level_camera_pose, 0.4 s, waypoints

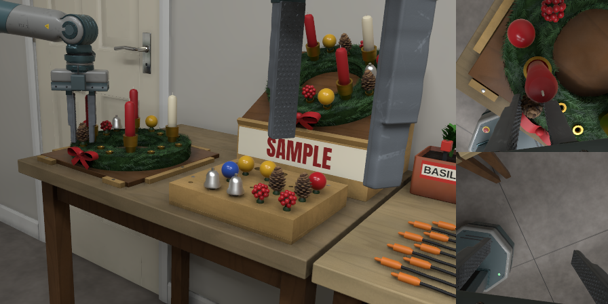R 80 89 362, 0 100 0, 38 0 -92, 128. L -349 289 1142, 0 100 0, 99 0 15, 31. Base. Camera 358, 1 26 96, 100 -4 0
R520522340500600500538500408128 L413572536500600500599500515031 B500500500

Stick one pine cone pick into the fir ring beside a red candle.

L413573536500600500599500515044
